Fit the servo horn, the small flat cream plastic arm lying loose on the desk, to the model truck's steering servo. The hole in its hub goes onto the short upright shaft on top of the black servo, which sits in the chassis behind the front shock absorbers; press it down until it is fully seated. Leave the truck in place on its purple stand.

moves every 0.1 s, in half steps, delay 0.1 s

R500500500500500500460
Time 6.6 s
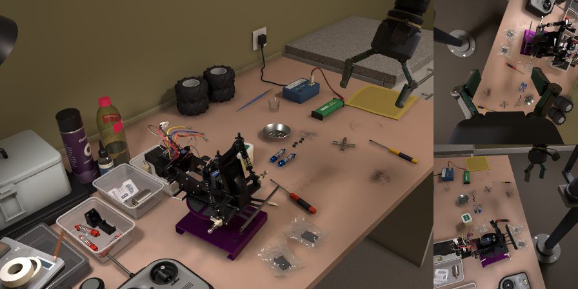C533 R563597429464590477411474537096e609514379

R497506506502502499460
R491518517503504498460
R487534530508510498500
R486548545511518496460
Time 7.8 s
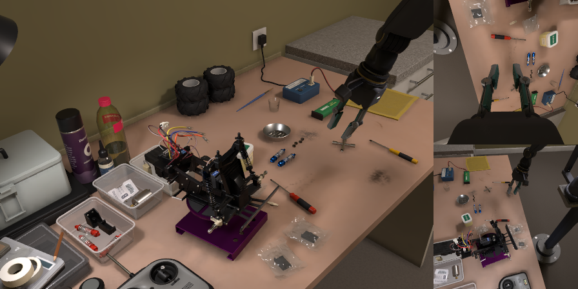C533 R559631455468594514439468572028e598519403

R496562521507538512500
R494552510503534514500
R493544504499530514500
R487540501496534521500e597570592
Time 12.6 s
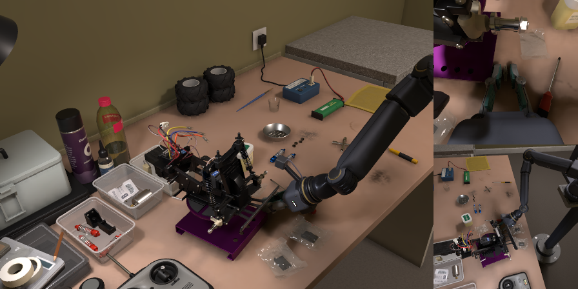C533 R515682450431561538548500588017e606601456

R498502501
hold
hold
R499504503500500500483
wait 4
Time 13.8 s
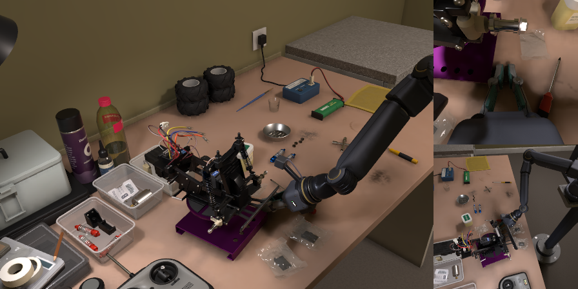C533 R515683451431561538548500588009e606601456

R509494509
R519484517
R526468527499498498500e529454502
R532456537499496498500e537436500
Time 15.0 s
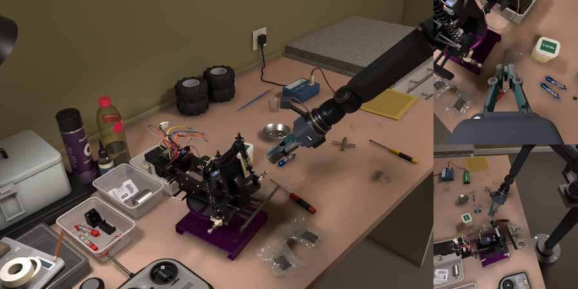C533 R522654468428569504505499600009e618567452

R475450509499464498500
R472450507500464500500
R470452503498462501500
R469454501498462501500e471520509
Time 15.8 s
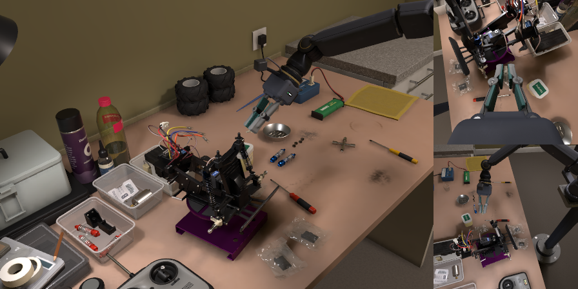C533 R509632470436568463450500587009e606569452

R457460485494462506500
R455460482494464506500
R458466478494470506500
R463474475496478505500
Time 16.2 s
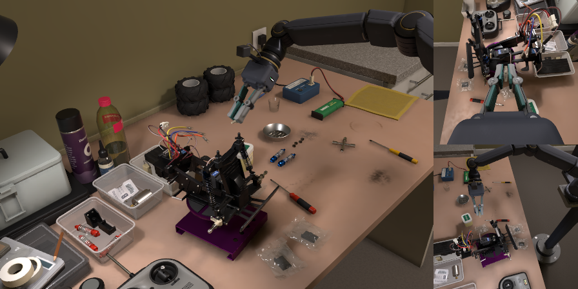C533 R499623466447563444428501569009e589576452

R470482475497488504500
R477486479
R487492489
R495498496
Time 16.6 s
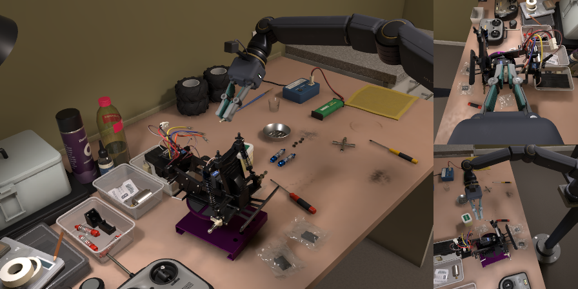C533 R493619461450561439423500563009e579579449

R500500500500500500500
hold
hold
R493512492503500496500
R485526481508500493500
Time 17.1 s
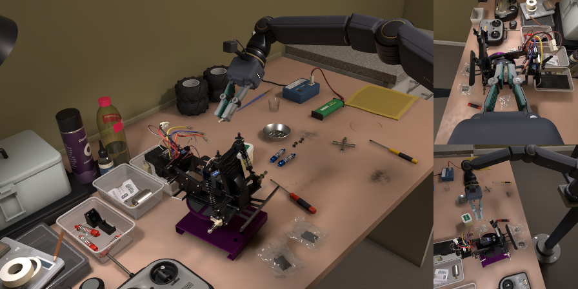C533 R493619461450562439423500563009e579578448

R479540475515502489500
R476552474517504486500
R479562475517502486500e482500492
R486562483515502487500e485508494
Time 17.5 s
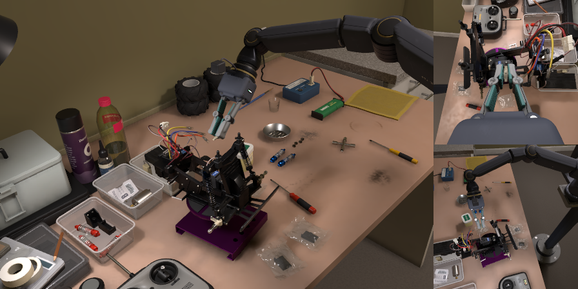C533 R488629455456572446423501564009e576576447

R492550491e489510497
R497536495503500498500e496512500
R500518500
hold
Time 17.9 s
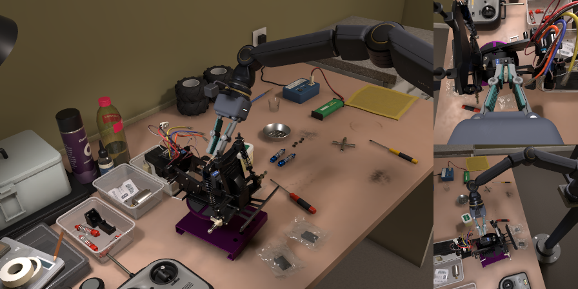C533 R486639453459577451424500565009e574579446

hold
hold
R488502486
R476504474498500501500
R475506473
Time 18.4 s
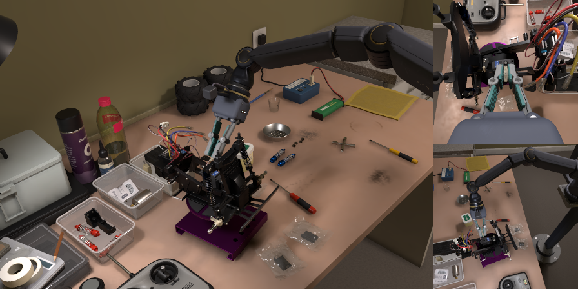C533 R485640451459577451424500565009e573579446

R481506479
R488508486
R493508492
R498508497
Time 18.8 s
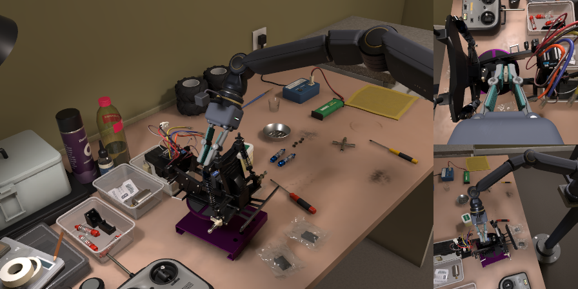C533 R481641447459576451424500565009e570580444

R499508498
R500508500
hold
R501502502
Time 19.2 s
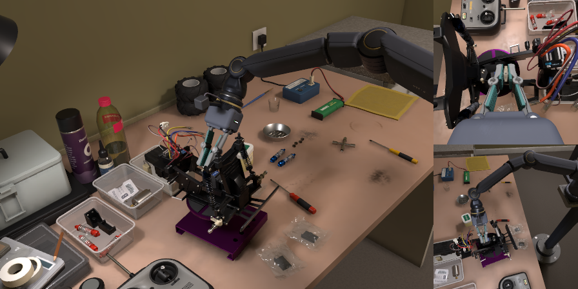C533 R481643447459576451424500565009e570581444

R500502500
hold
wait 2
R501500502494500506500
R502502503486500512500
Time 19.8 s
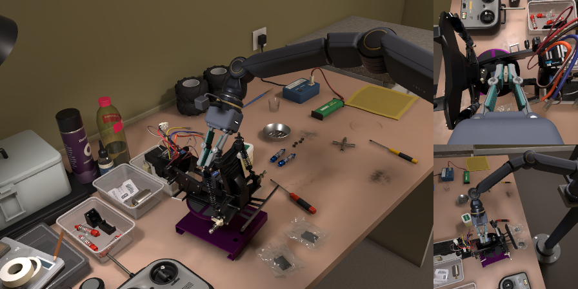C533 R481643447458576450424500565009e570581444

R502504503485500513500
R502506503486502512500
R501510502492502507500
R500512500
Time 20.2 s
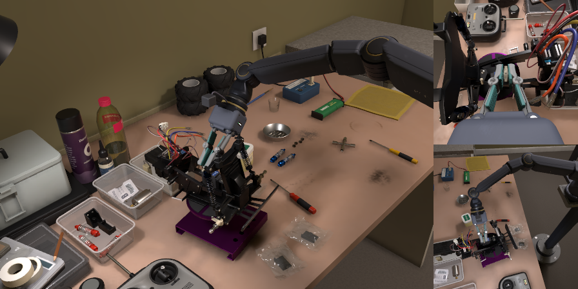C533 R481643447451566443424500565009e573587447

R500512500
R500514500502500499500
hold
hold
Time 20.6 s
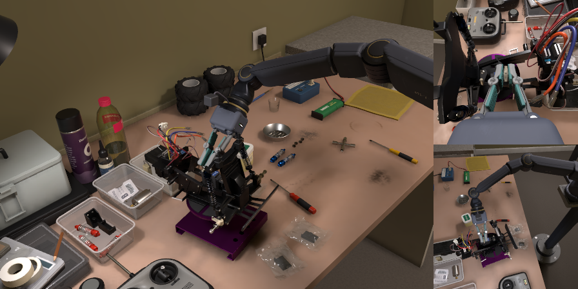C533 R481644447450564442424500565009e574588448

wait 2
R500510500
R500506500
R498502501
R498500501
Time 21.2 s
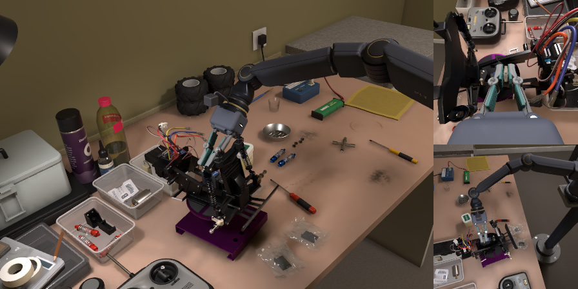C533 R481644447450564442424500565009e574587447

hold
R500498500
hold
hold
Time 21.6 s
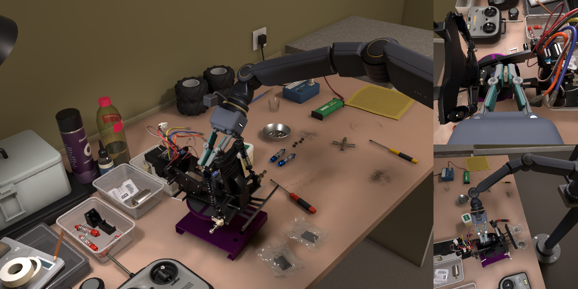C533 R481644447451565442424500565009e573587447

R498498501500500500510
R498498501500500500509
hold
R500498500
hold
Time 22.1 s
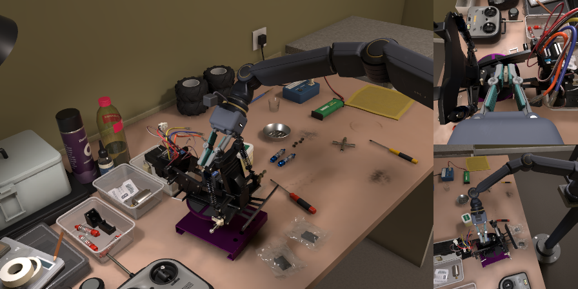C533 R481644447451565442424500565009e573587447

hold
R500500500
R501490502
R501478502
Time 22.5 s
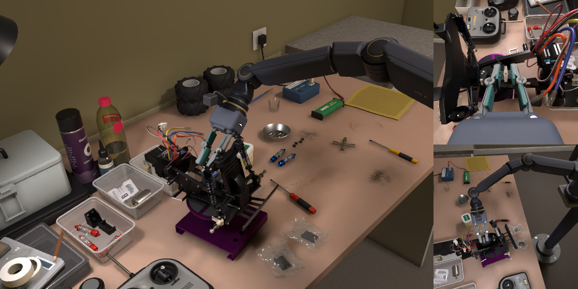C533 R481643447451565442424500565019e573587447

R505464504
R510448510
R520432523498500501500
R528422533497500502540
